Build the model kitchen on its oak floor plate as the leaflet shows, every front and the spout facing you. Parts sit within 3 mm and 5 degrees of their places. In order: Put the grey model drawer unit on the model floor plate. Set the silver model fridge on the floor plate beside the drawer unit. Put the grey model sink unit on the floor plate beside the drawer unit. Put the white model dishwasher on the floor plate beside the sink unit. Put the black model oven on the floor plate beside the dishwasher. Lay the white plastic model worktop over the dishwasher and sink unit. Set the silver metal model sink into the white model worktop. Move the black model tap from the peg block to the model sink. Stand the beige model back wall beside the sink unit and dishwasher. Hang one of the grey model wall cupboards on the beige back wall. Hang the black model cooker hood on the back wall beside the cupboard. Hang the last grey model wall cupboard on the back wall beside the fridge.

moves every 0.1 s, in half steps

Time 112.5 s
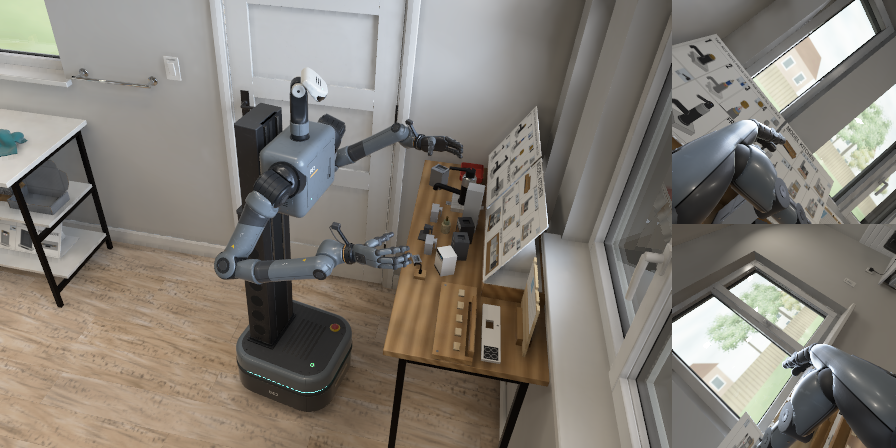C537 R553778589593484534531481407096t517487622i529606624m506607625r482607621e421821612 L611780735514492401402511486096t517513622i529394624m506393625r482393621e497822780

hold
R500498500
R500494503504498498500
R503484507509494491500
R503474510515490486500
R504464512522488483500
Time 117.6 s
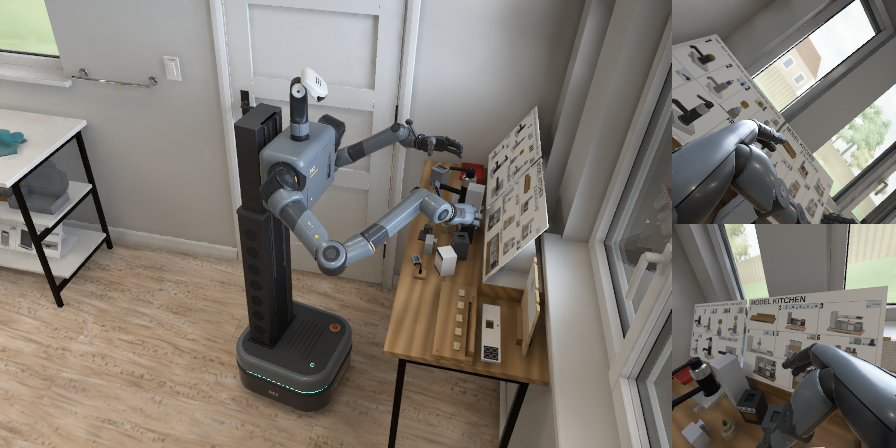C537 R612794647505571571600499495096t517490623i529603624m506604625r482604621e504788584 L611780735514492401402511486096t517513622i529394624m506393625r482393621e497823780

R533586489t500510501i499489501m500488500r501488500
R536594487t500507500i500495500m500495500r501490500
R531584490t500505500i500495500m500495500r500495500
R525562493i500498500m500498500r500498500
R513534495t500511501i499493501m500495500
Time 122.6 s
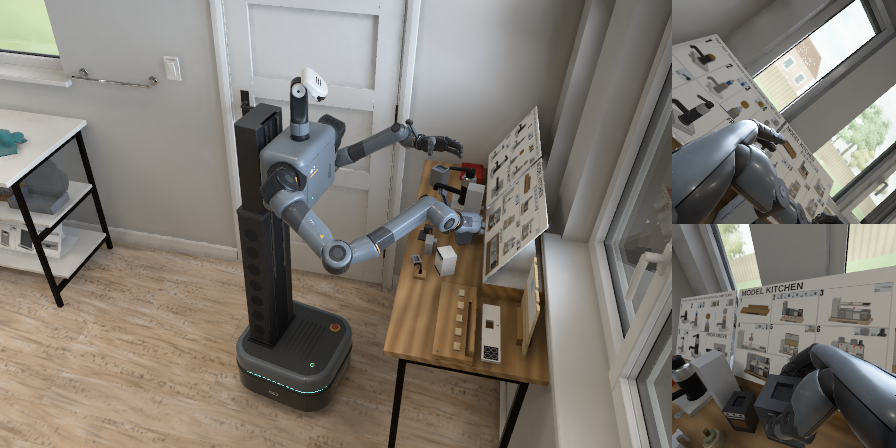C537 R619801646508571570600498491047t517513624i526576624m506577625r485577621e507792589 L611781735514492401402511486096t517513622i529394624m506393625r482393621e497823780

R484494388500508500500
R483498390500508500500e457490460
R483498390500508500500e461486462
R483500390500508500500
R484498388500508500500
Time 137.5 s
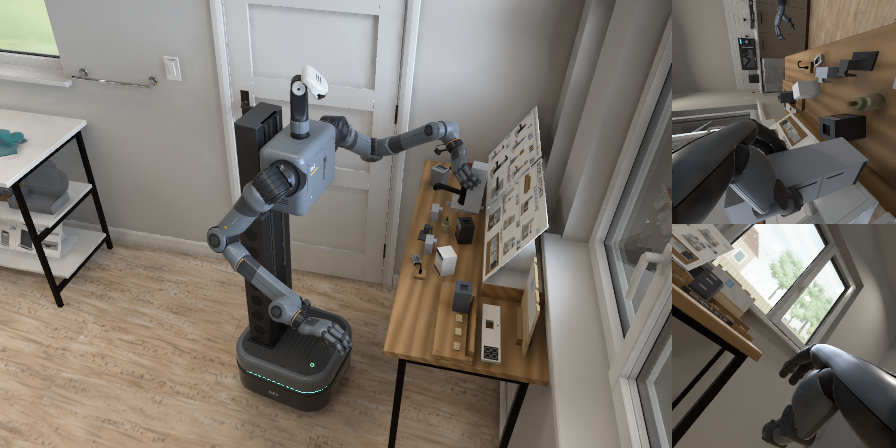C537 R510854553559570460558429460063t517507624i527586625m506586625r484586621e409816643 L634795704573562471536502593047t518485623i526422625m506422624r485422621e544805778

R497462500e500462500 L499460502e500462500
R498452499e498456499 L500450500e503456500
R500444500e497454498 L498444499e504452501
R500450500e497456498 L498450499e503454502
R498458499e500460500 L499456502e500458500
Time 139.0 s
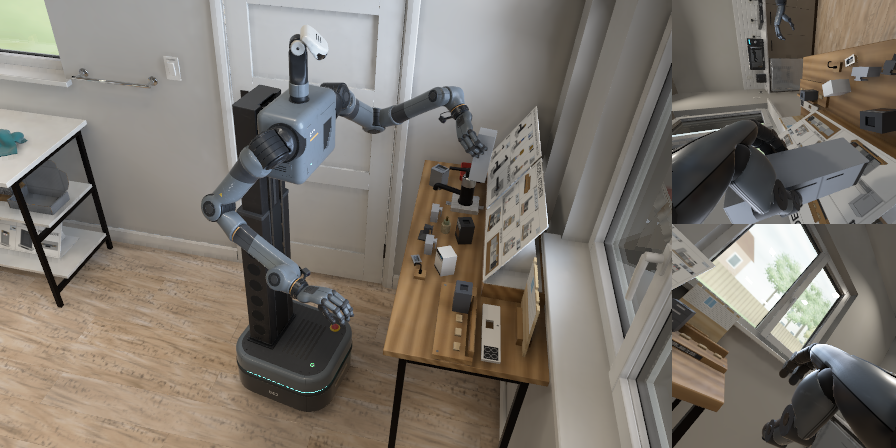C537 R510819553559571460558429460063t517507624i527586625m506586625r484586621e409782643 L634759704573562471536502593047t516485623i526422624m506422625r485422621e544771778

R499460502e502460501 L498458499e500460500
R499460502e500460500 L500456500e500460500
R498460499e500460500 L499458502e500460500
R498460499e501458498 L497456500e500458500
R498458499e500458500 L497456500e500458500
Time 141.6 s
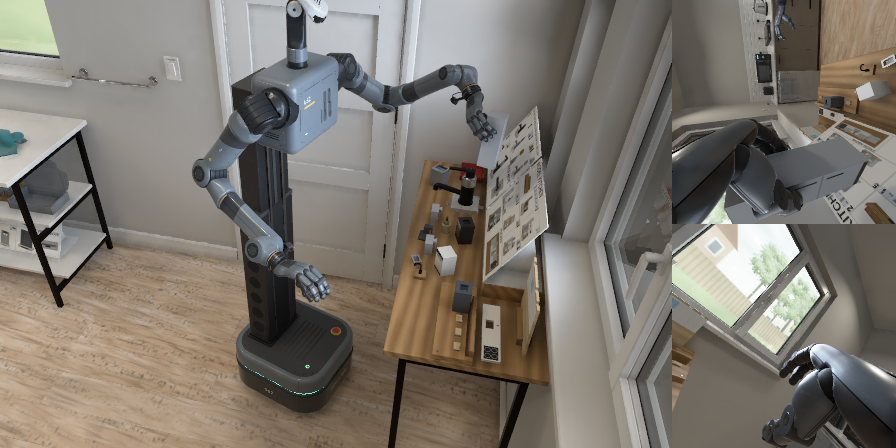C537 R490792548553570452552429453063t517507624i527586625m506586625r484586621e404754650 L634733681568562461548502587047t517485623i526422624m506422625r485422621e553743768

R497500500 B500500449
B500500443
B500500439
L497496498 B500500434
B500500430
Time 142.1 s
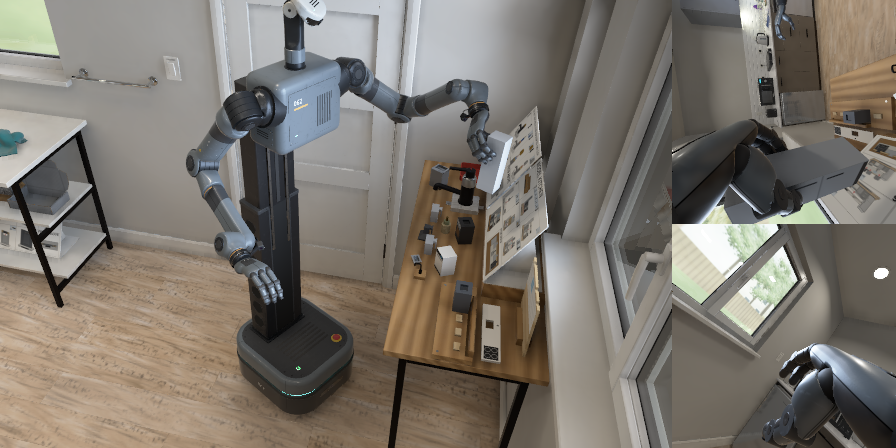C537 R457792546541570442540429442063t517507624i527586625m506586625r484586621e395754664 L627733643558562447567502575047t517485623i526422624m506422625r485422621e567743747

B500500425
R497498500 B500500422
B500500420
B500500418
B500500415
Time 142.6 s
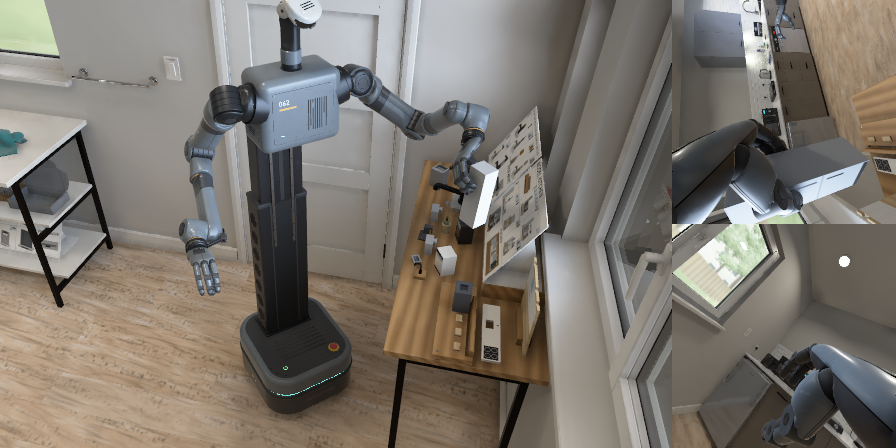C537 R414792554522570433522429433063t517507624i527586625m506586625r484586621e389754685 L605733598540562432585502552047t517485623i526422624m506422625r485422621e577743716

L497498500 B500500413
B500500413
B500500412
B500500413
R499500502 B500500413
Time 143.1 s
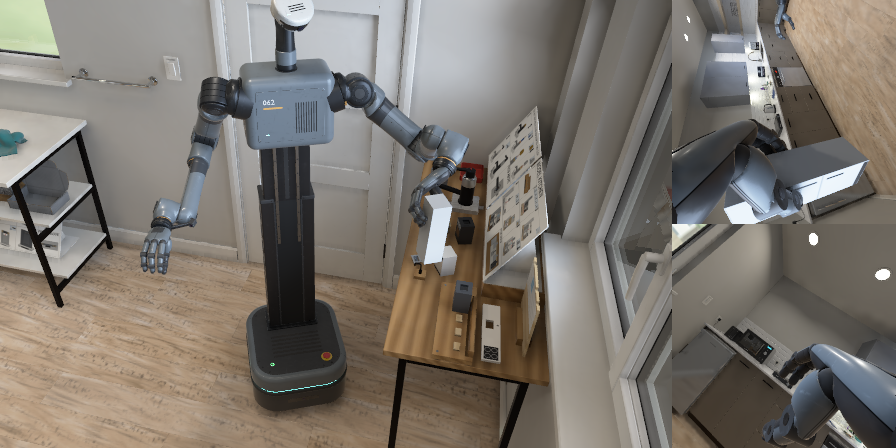C537 R372792577500570429499429430063t517507624i527586625m506586625r484586621e390754709 L566733558516562423597502522047t517485623i526422624m506422625r485422621e578743678

B500500415
B500500416
B500500419
B500500422
B500500424
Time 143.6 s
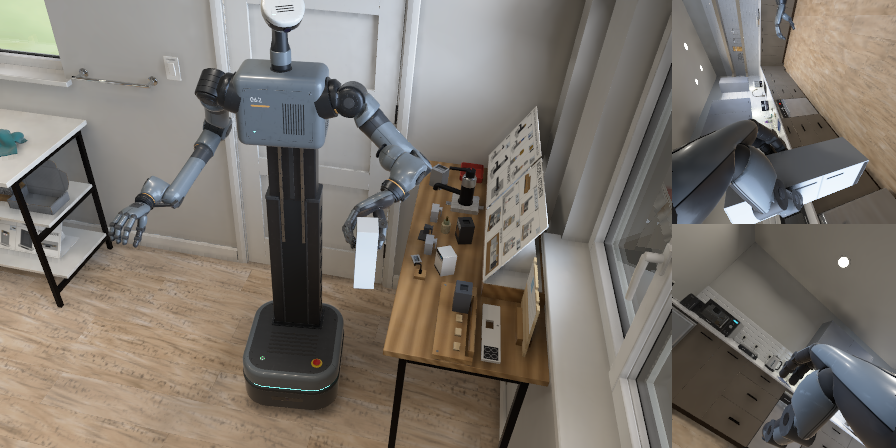C537 R341792610479570432479429433063t517507624i527586625m506586625r484586621e397754730 L521733533493562422600502492047t517485623i526422624m506422625r485422621e568743645

B500500427
B500500432
B500500438
L503496502 B500500442
Lt500478496 B500500447
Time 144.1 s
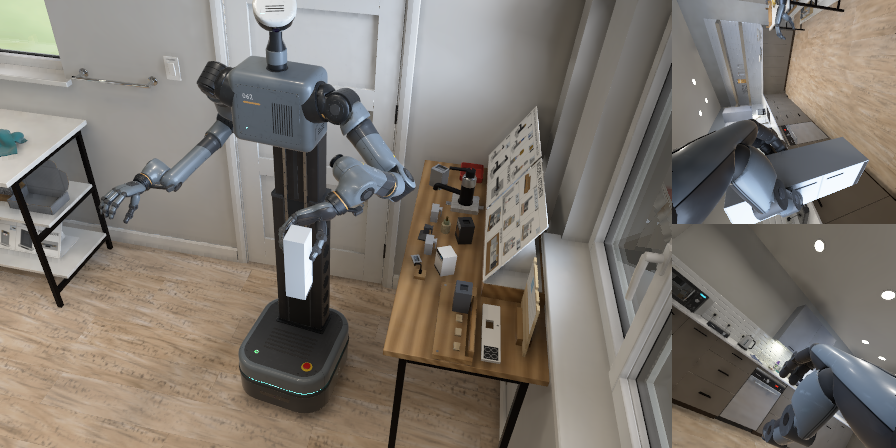C537 R324792642463570439463429440063t517507624i527586625m506586625r484586621e408754745 L481733524474562426595502469047t517485623i526422624m506422625r485422621e552743620

L503498502 B500500452
R500500500 B500500459
R501500498 B500500465
B500500471
B500500477
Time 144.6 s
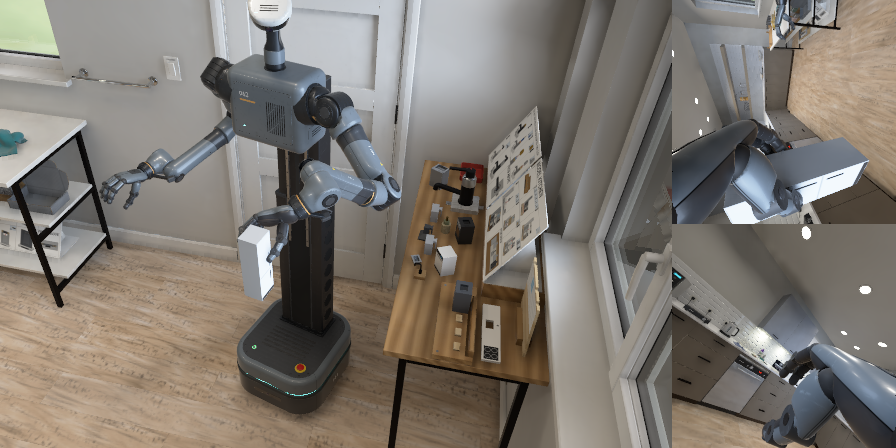C537 R319792660456570445456429445063t517507624i527586625m506586625r484586621e416754753 L459733524465562429590502457047t517485623i526422624m506422625r485422621e540743608

L503498502 B500500484
R501498498 B500500490
hold
L502496501
hold
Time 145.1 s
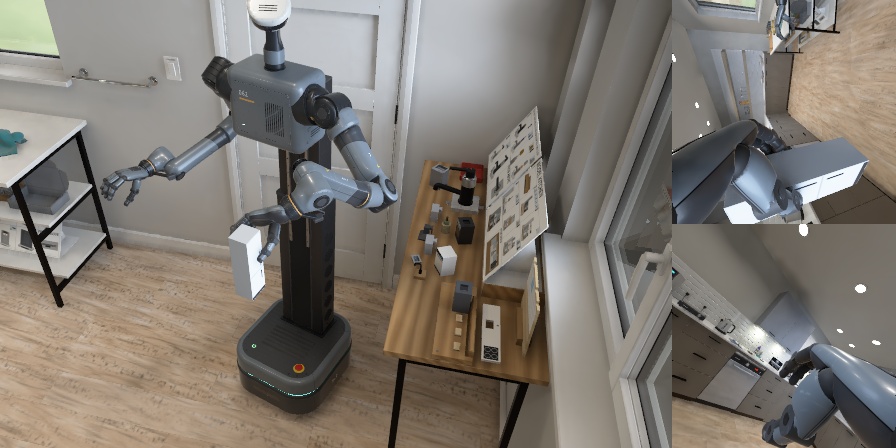C537 R318792664454570446454429447063t517507624i527586625m506586625r484586621e418755754 L453733524463562431589502454047t517485623i526422624m506422625r485422621e537743606

hold
hold
L504498501500498500500
L520502492504490501500
L542508483508480499500
L564516472513468499500
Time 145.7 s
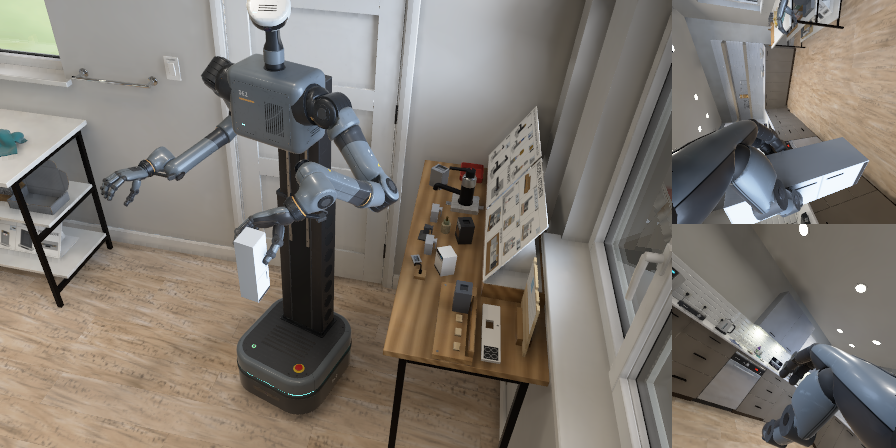C537 R318792664454570446454429447063t517507624i527586625m506586625r484586621e418755754 L456733522466563430591503458047t517485623i526422624m506422625r485422621e539743607

L582520465516460499500
L591520462518454498500
L595520462520452497500
L594522468520452499500
R499500502 L595522474518452498500
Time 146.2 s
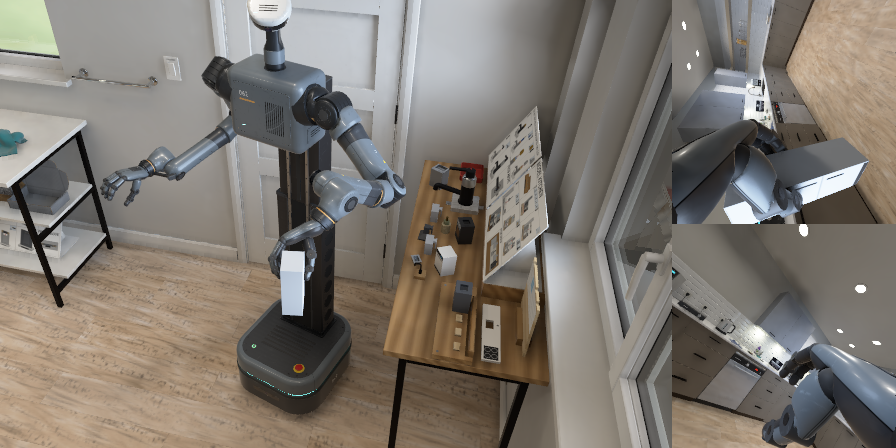C537 R318792664454570446454429447063t517507624i527586625m506586625r484586621e418755754 L483741512497576435600505501047t517485623i526422624m506422625r485422621e544742611

L597522481518450498500e510502514
L598520486517450500500
L598522493517450500500
L599520499516452499500
L599522506516452499500
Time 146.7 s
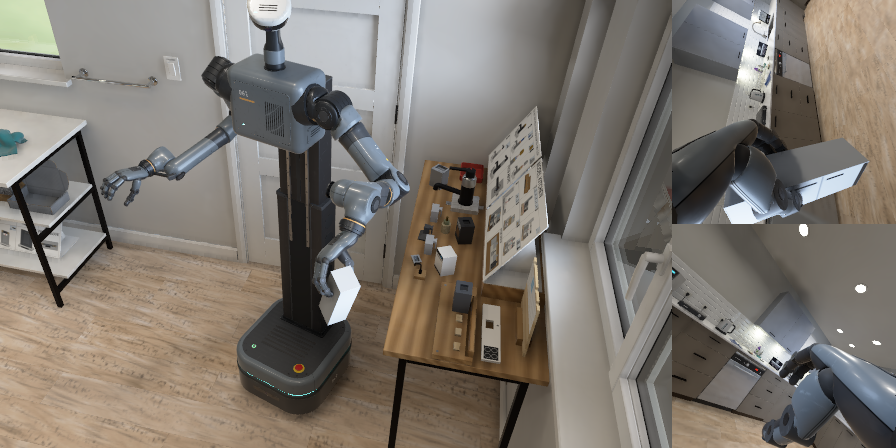C537 R318792664454570446454429447063t517507624i527586625m506586625r484586621e418754754 L510748509523586454589500546047t517485623i526422624m506422625r485422621e547743615

L598522511516450499500
L598522518516450499500
L597520525516450499500
L596522531514450498500
L593522534512450496500
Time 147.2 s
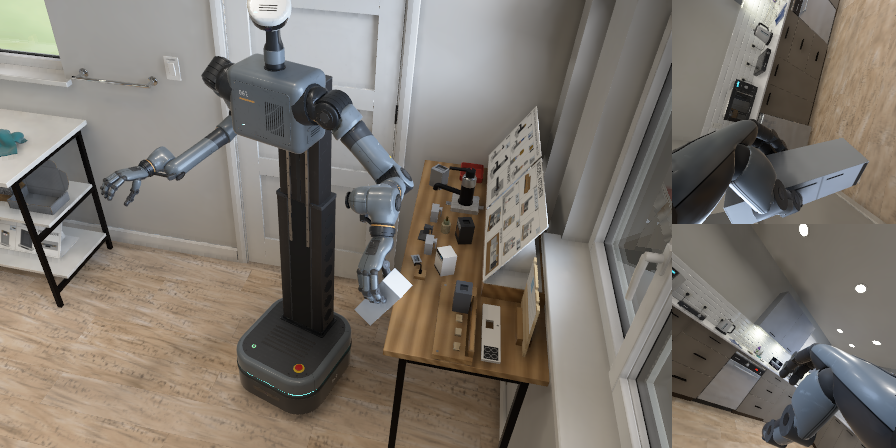C537 R318792664454570446454429447063t517507624i527586625m506586625r484586621e418754754 L538754515539590482559491581047t517485623i526422624m506422625r485422621e551743621

L591522540512450496500
L588524545512450496500
L587524550511448495500
L585524556512448494500
L584524562510450493500
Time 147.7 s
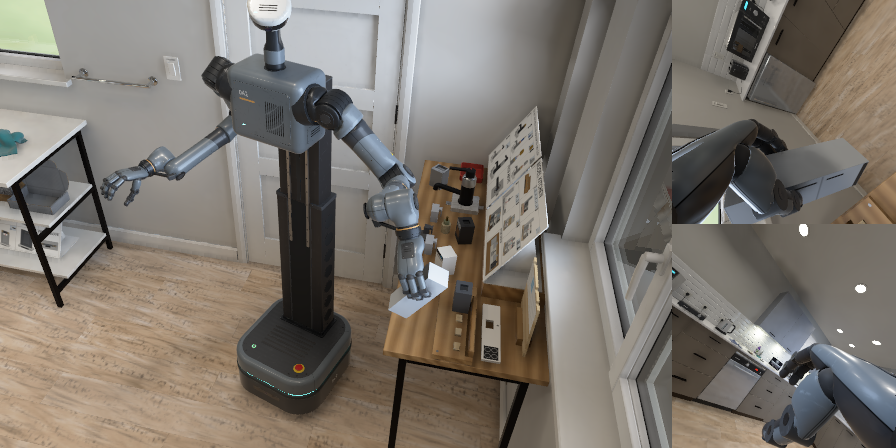C537 R318792664454570446454429447063t517507624i527586625m506586625r484586621e418754754 L562761528543589511515480597047t517485623i526422624m506422625r485422621e553745628

L580526567510450493500
L578526570510450490500
L576524573508450489500
L572526578509450487500
L569526583509450487500
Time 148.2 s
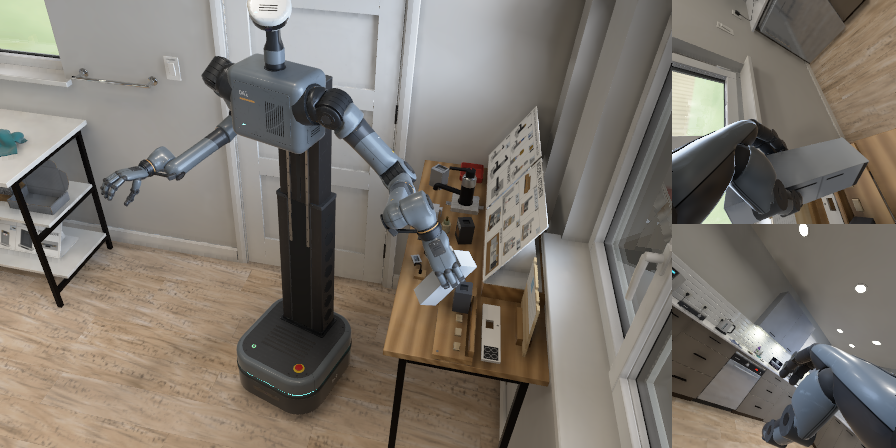C537 R318792664454570446454429447063t517507624i527586625m506586625r484586621e418754754 L583768548539584538468474591047t517485623i526422624m506422625r485422621e555747636

L565528588509450484500
L562526588508452481500
L557528592508452479500
L553528594508454479500
L551530598509456477500
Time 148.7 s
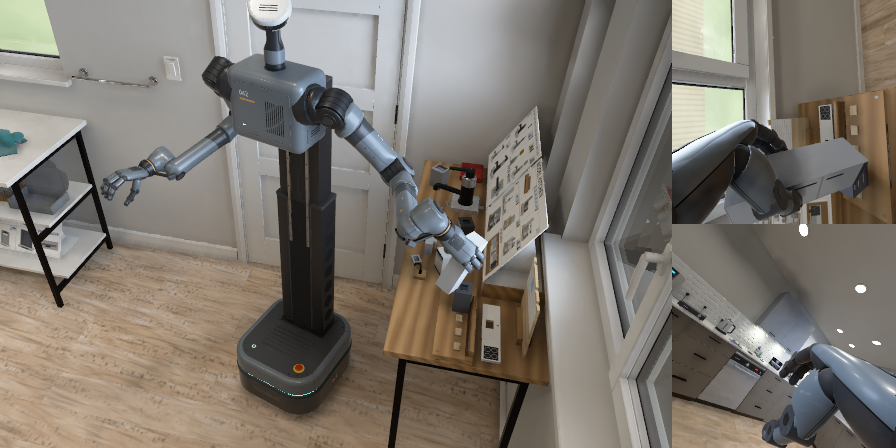C537 R318792664454570446454429447063t517507624i527586625m506586625r484586621e418754754 L599775570531576557431478568047t517485623i526422624m506422625r485422621e555749647

L548528598509456474500
L544528600507456473500e498502540
L540532599508458471500e499502539
L533538585507466476500
L525546565508472481500
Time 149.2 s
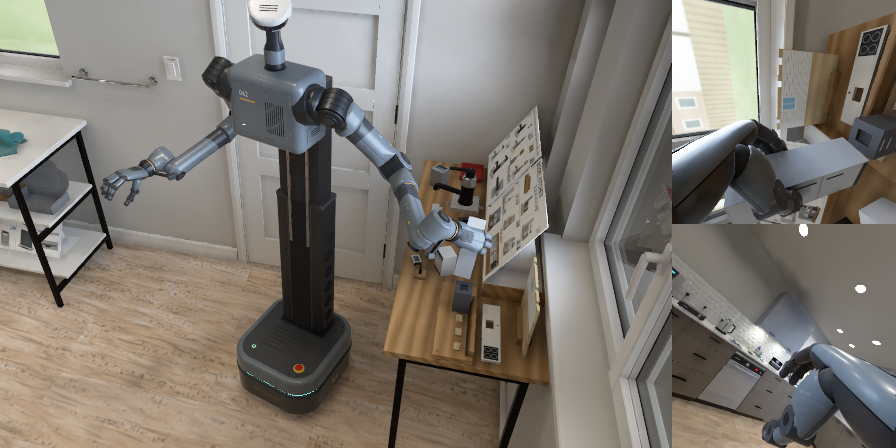C537 R318792664454570446454429447063t517507624i527586625m506586625r484586621e418755754 L612784599522565573405496531047t517485623i526422624m506422625r485422621e553751657

L513556536505484489500t502478497i500511499r499504499
L505568513502492494500
L500570500
L498568499
L497562498
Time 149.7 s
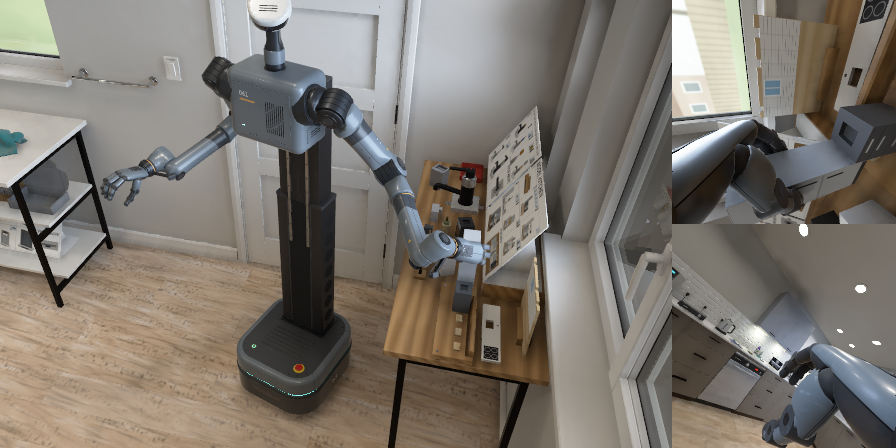C537 R318792664454570446454429447063t517507624i527586625m506586625r484586621e418755754 L614802604519562576403501523047t518485624i526422625m506422625r485422621e550754655

L498552499i500512498r499503499
L500530500
L500510500
L498500499t500478496i500512499r499503500
hold
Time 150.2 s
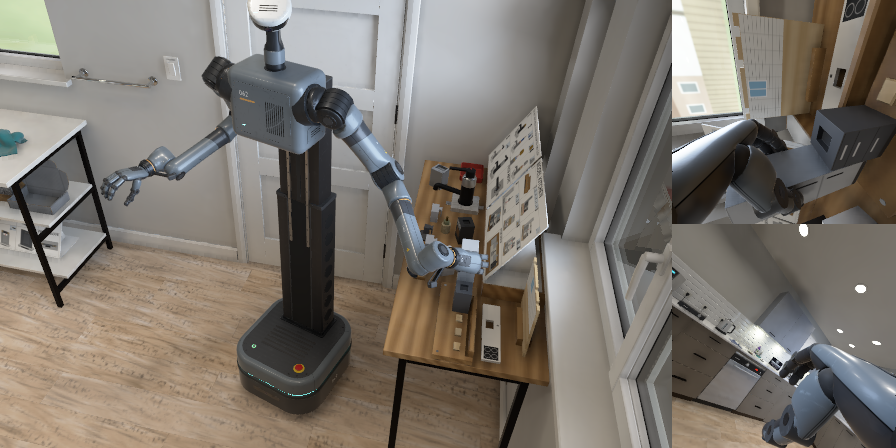C537 R318792664454570446454429447063t517507624i527586625m506586625r484586621e418755754 L614810604519562576403501523047t518485624i526422625m506422625r485422621e548756653

hold
hold
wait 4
Lt499478496i500512498r499503500
hold
hold
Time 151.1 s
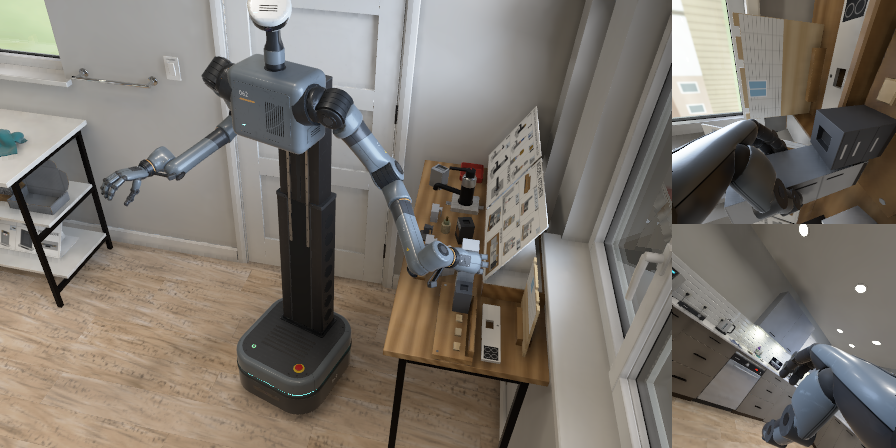C537 R318792664454570446454429447063t517507624i527586625m506586625r484586621e418755754 L614809604519562576403501523047t517485624i526422625m506422625r485422621e548756653

L497498498502500501500
L496502495
L497506493504502501500
L499506492504502501500
L499506494503500502500
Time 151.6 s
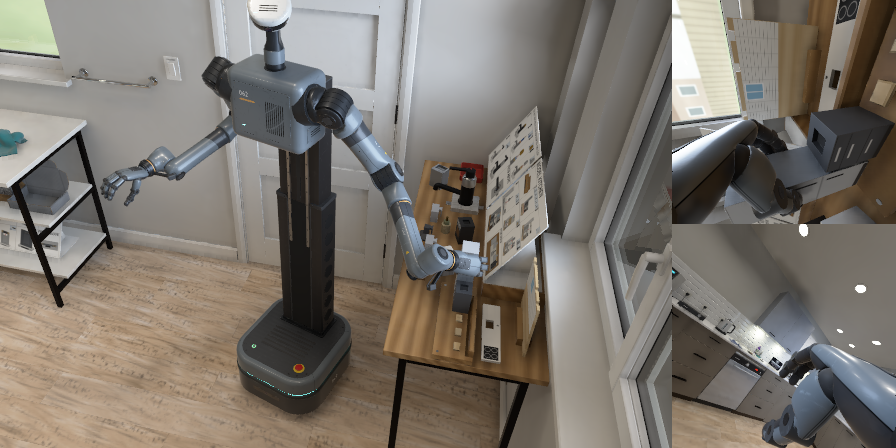C537 R318792664454570446454429447063t517507624i527586625m506586625r484586621e418755754 L613811602519560577403500524047t517485624i526422625m506422625r485422621e548756651

L498508499502500501500
L498508499
L498508499
L498508499
L499508502
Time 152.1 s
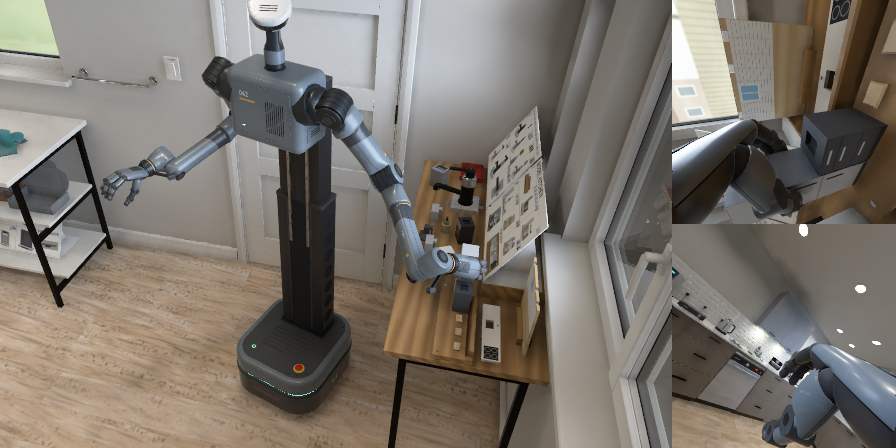C537 R318792664454570446454429447063t517507624i527586625m506586625r484586621e418755754 L613814602519560578403499524047t517485624i526422625m506422625r485422621e547756649

L500506500
L499502502
R500500500
hold
hold
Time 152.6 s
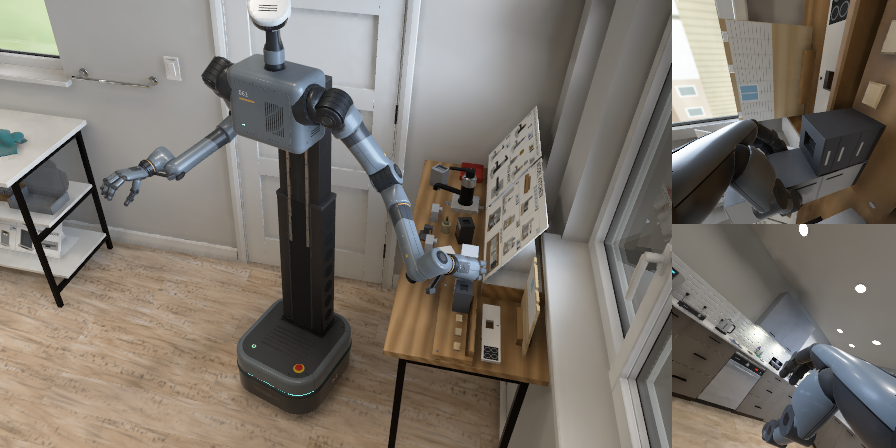C537 R318792664454570446454429447063t517507624i527586625m506586625r484586621e418755754 L613814602519560578403500524047t517485624i526422625m506422625r485422621e547756649

L500498500500500500500
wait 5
Lt502478496i500512498r499503499
hold
Lt501485498i500508499m500505499r499502500
L500500500t500495500i500502500m500501500r500501500
Lt499500500i500499500m500499500r500499500
Lt499501500i500499500m500498500r500498500
Lt500501500i500498500m500498500r500497500
Lt500502500i500498500m500497500r500497500
Lt500506500i501494500m500494500r499494500
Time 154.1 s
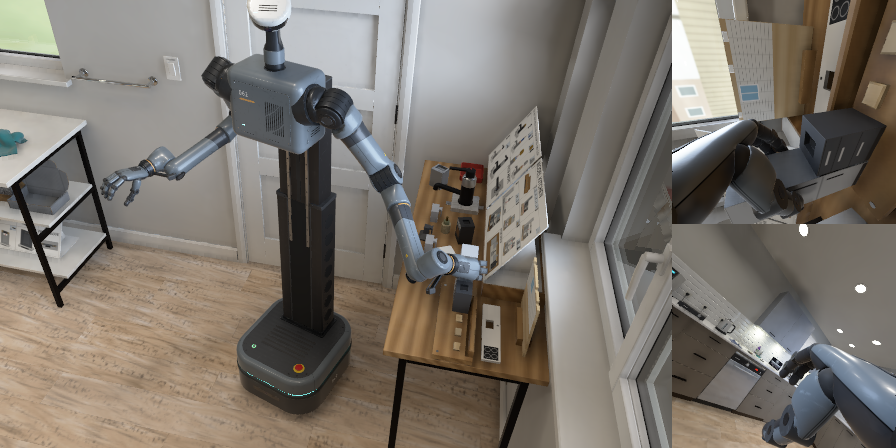C537 R318792664454570446454429447063t517507624i527586625m506586625r484586621e418755754 L613814602519560578403500524052t517488624i527420625m506419625r484419621e547756649

Lt500507500i501494500
Lt500504500m500496500
hold
L498496496
L493484478500500503500
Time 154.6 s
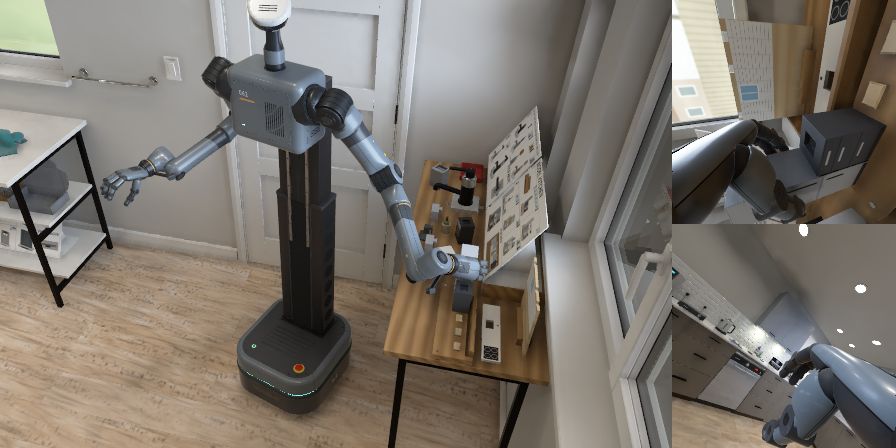C537 R318792664454570446454429447063t517507624i527586625m506586625r484586621e418755754 L613814602519560578403500524063t517493624i527414625m506414625r484414621e547756649

L489472460502502504500
L482470456503508510500
L478474465507514517500t500505500i500495500m500495500r500494500
L475480477510520527500
L473488486512524531500
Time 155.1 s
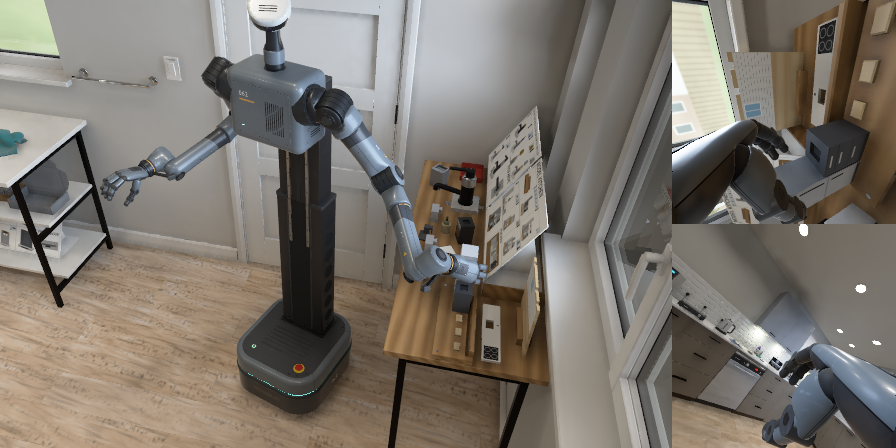C537 R318792664454570446454429447063t517507624i527586625m506586625r484586621e418755754 L609807593519559579406489531068t517496624i527411625m506411625r484411621e548756645

L471494492515528535500i500498500m500498500
L469498495515530538500
L467498494514532539500
L467498491514532539500
L465498490513534536500
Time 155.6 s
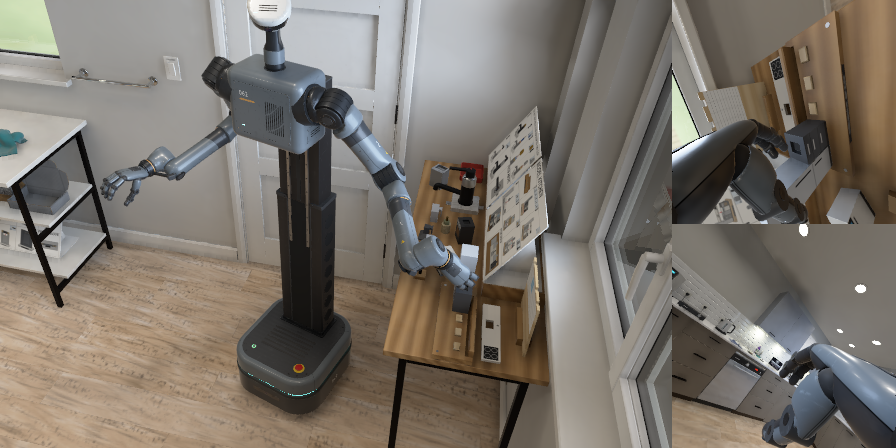C537 R318792664454570446454429447063t517507624i527586625m506586625r484586621e418755754 L600806590522555581430451553074t517498624i528408625m506408625r483408621e549755649

L464496489512536535500
L462496488510536534500
L463496486510538534500
L462498485508538533500
L462498485508538533500
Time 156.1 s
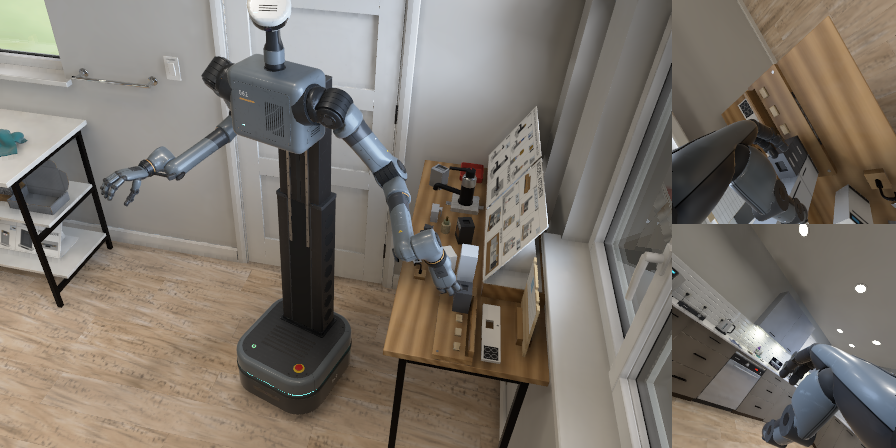C537 R318792664454570446454429447063t517507624i527586625m506586625r484586621e418755754 L590805587533556576471429564074t517498624i528408625m506408625r483408621e550754651

L459496485507540532500
L459494485505540531500
L458496487504540530500
L456496486504542530500
L456496486502544528500
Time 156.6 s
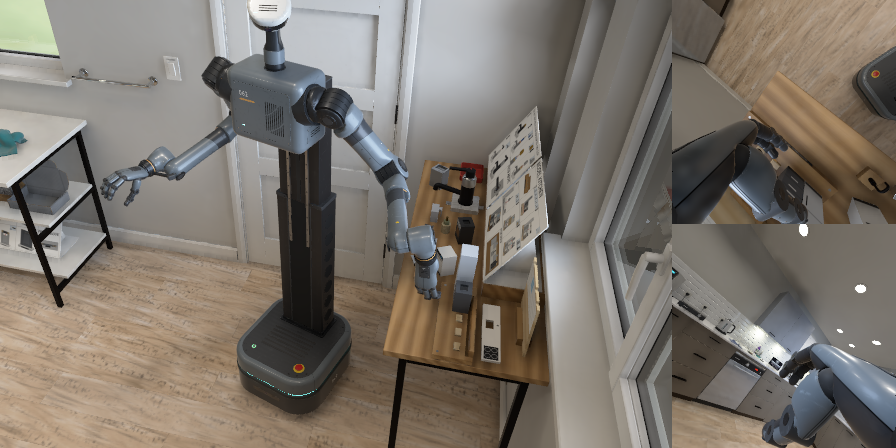C537 R318792664454570446454429447063t517507624i527586625m506586625r484586621e418755754 L579804582544563564518424563074t517498624i528408625m506408625r483408621e551753652

L456496486500542527500
L454496489499542529500
L452494488499544529500
L449494489498544528500
L449494489496544527500
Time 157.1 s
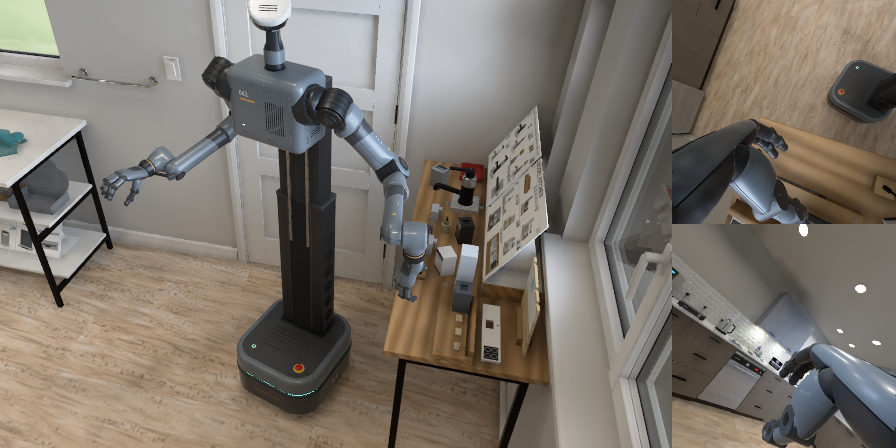C537 R318792664454570446454429447063t517507624i527586625m506586625r484586621e418755754 L566804578548576544560435546074t517498624i528408625m506408625r483408621e552753653

L448496490494542525500
L448496490493544527500
L447496492493544527500
L446496493491544526500
L442496496489544526500
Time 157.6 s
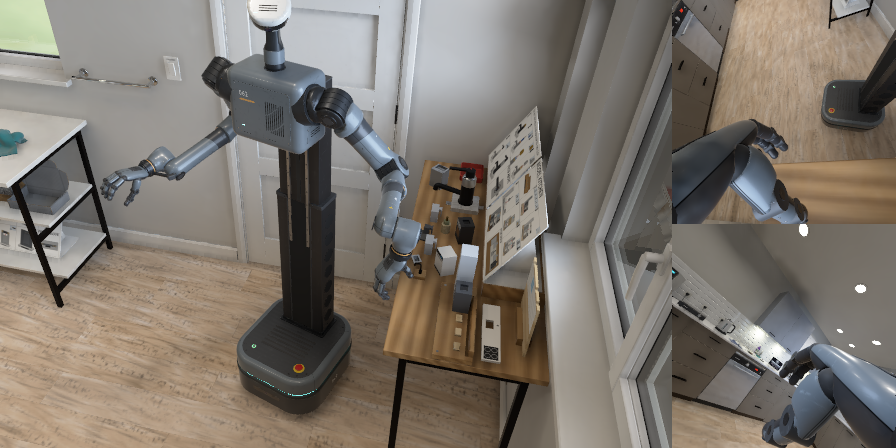C537 R318792664454570446454429447063t517507624i527586625m506586625r484586621e418755754 L553803575543588522585453522074t517498624i528408625m506408625r483408621e552753654

L442496496489542526500
L441496497489542526500
L438496498486542527500
L438496498484542526500
L438496500484542526500
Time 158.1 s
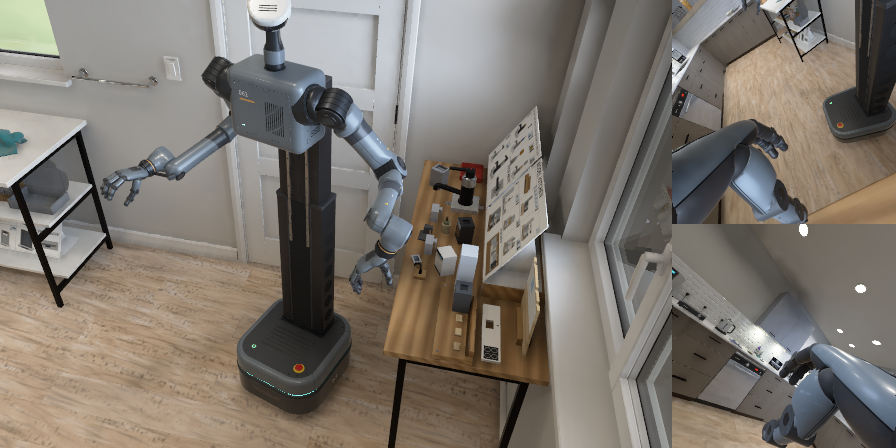C537 R318792664454570446454429447063t517507624i527586625m506586625r484586621e418755754 L535802573522597494596478485074t517498624i528408625m506408625r483408621e550754656

L437496502483542527500
L435498505482540529500
L434498507480540528500
L435498508479538527500
L435498508479538527500
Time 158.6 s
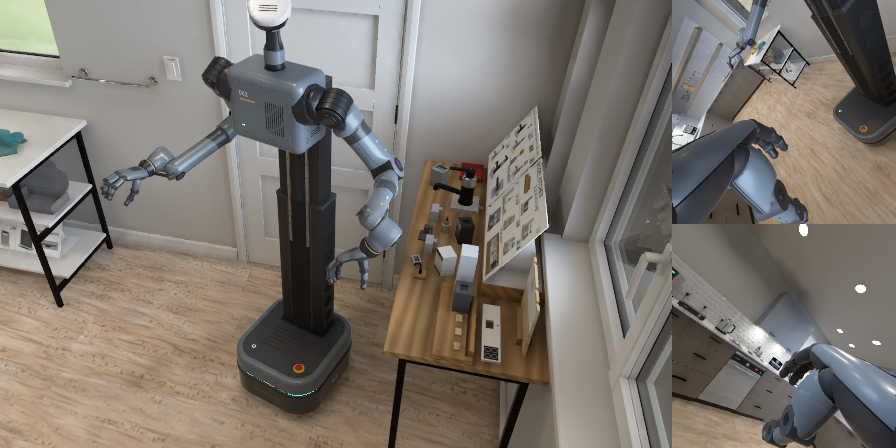C537 R318792664454570446454429447063t517507624i527586625m506586625r484586621e418755754 L516801574491596474588496452074t517498624i528408625m506408625r483408621e548756658

L438500508481536526500
L445500508484530523500
L459500505487524518500
L478498504493514510500
hold
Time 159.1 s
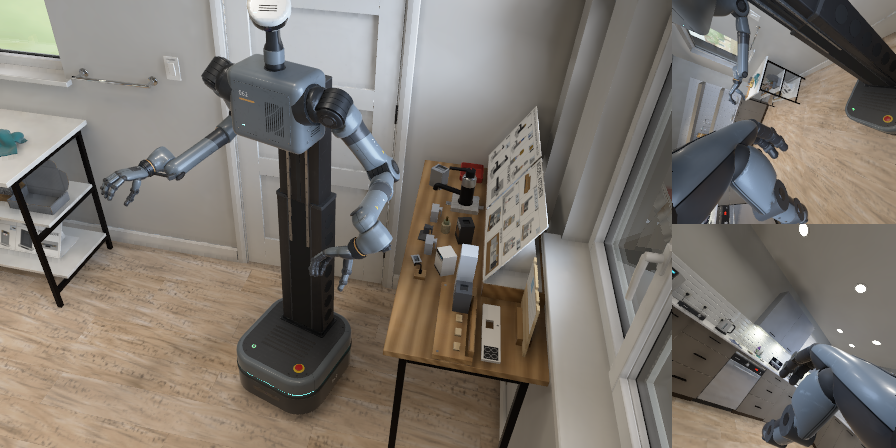C537 R318792664454570446454429447063t517507624i527586625m506586625r484586621e418755754 L503801575467588467573502432074t517498624i528408625m506408625r483408621e545757658

L500500500
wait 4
L502502501
hold
hold
hold
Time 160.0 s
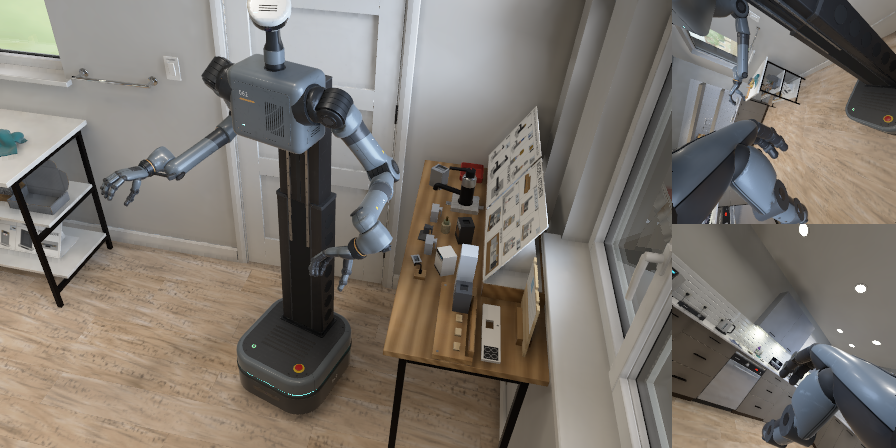C537 R318792664454570446454429447063t517507624i527586625m506586625r484586621e418755754 L503801575466588467573502432074t517498624i528408625m506408625r483408621e545757658

B498500504
B494500513
B487500527
R503498502 L505498503 B481499540
R505496503 B475499552
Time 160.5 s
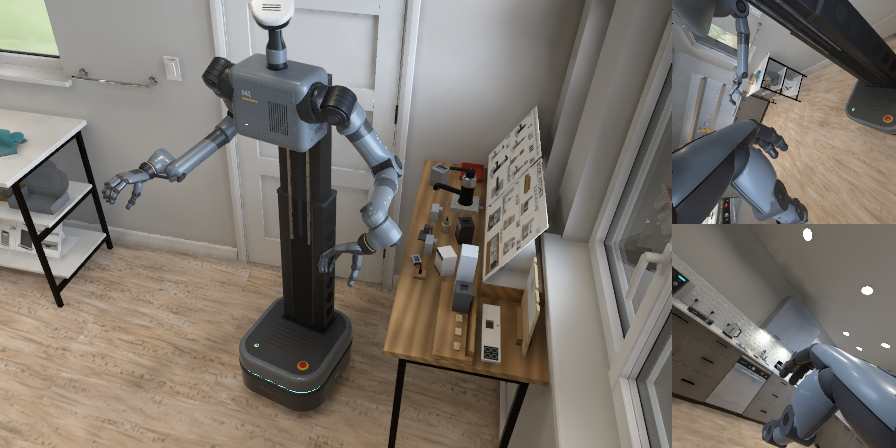C537 R321793660457571444456429444063t517507624i527586625m506586625r484586621e417755755 L510801580468588466576502436074t517498624i528408625m506408625r483408621e550757668

B471498561
R502498501 L502500504 B467498568
B464498573
L499498502 B462497576
R499500502 L500498503 B463497577
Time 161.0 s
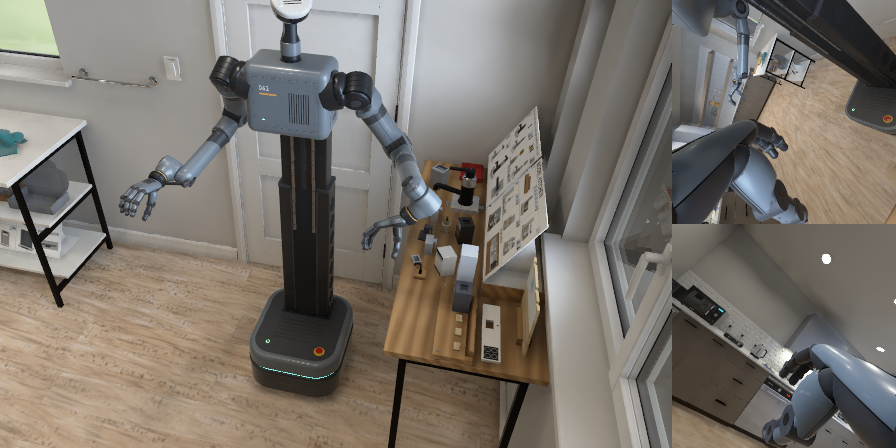C537 R341792642471570435471429436063t517507624i527586625m506586625r484586621e410755758 L544801611477588459590502456074t517498624i528408625m506408625r483408621e561757707

B464497575
R500502500 B465498568
B468498564
B472498556
L497500498 B477499547
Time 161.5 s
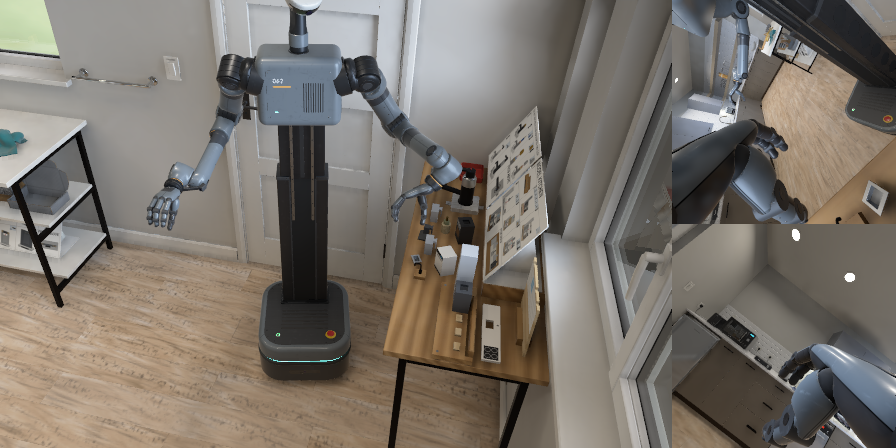C537 R367792629489570430489429430063t517507624i527586625m506586625r484586621e403755758 L571801653489588454598502481074t517498624i528408625m506408625r483408621e562757748

R498500499 L498500496e492506497 B483499533
Le493506495 B490499521
R498502496 B496499510
R498504496 L499502492 B499499506
R497502498 B500499514
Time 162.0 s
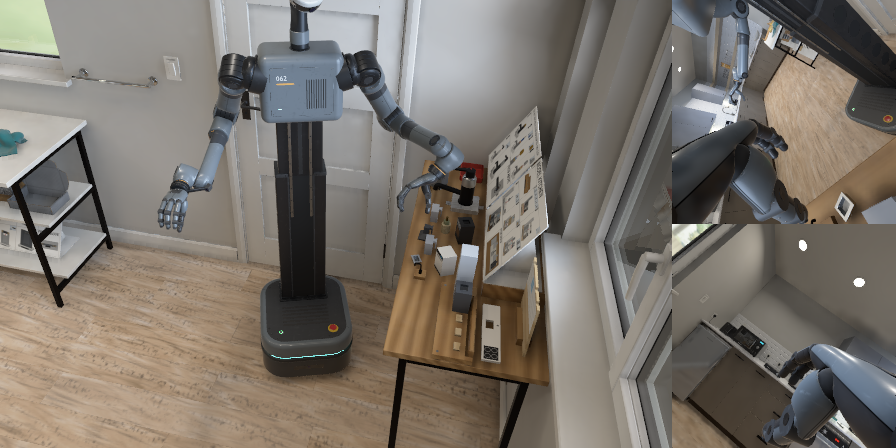C537 R376792626496570429496429430063t517507624i527586625m506586625r484586621e401755759 L577801668493588453599502490074t517498624i528408625m506408625r483408621e559758759

B500499527
R502498501 B500499539
L501498506 B500499548
R503500500 B501499556
L502500501 B501499563
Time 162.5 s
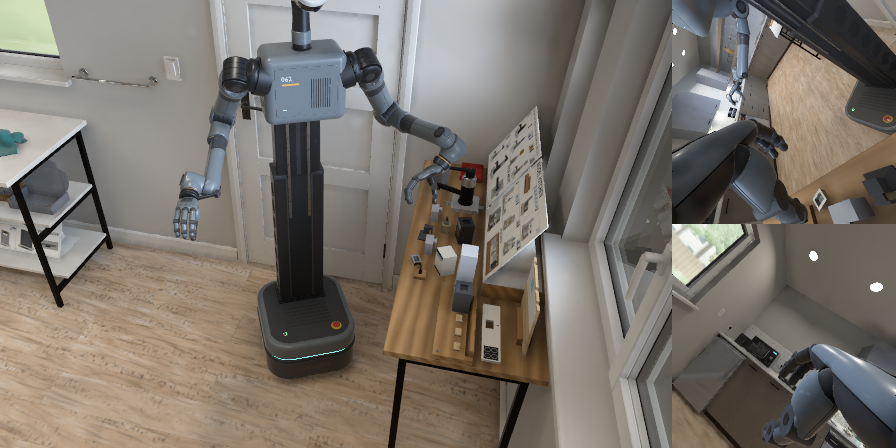C537 R390792615505570429504429430063t517507624i527586625m506586625r484586621e399755748 L585801682499588453600502503074t517498624i528408625m506408625r483408621e556758771

R502500497 B500499570
B500499575
B500499579
B500499580
B500499582
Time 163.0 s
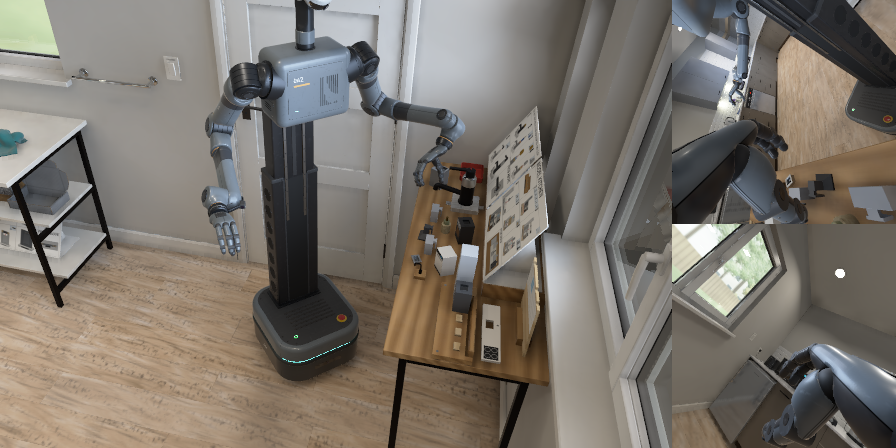C537 R431792596525570434525429434063t517507624i527586625m506586625r484586621e399755727 L597801718513588455595502532074t517498624i528408625m506408625r483408621e543758793

L500500500500498500500 B501499580
B501499579
B501499575
B501499570
L500500500 B501499562
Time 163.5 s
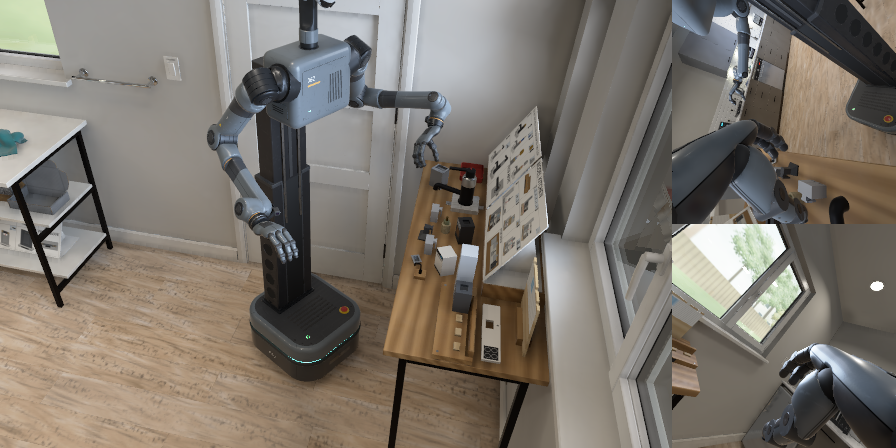C537 R473792590543570443542429444063t517507624i527586625m506586625r484586621e405755707 L598801753525588460581502558074t517498624i528408625m506408625r483408621e525758810

B500499556
L500500497 B500499547
R497500500 B501499536
B501499525
R498502499 L501500498500502500500 B501499515
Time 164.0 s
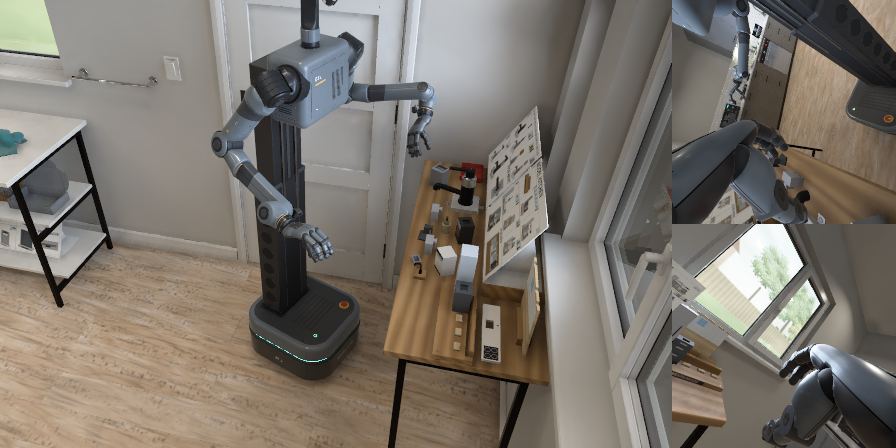C537 R496792592551570451551429451063t517507624i527586625m506586625r484586621e411755697 L594801773532588465571502570074t517498624i528408625m506408625r483408621e513758818

R497500498 L502500497
R497500498
hold
R500500500
hold
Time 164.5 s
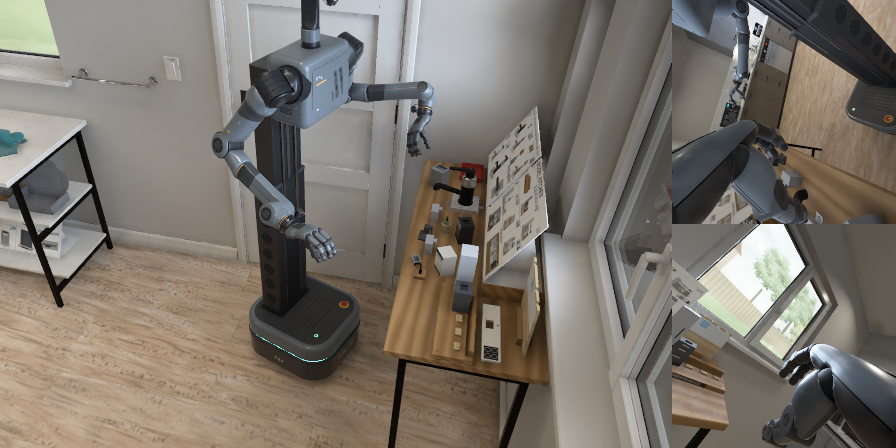C537 R498792592552570452551429452063t517507624i527586625m506586625r484586621e412755696 L594801774532588465571502570074t517498624i528408625m506408625r483408621e513758818

hold
L527516507 B500500500
L554532514
L578544518
L587548523
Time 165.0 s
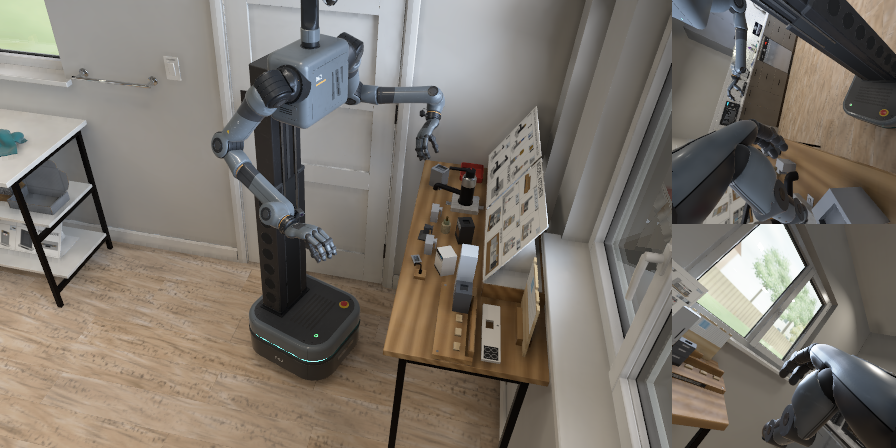C537 R497792592552570452551429452063t517507624i527586625m506586625r484586621e412755696 L604807776531588465571503570074t517498624i528408625m506408625r483408621e523759817

L578542521503502500500
L558532514
L531516508
L509504504
hold
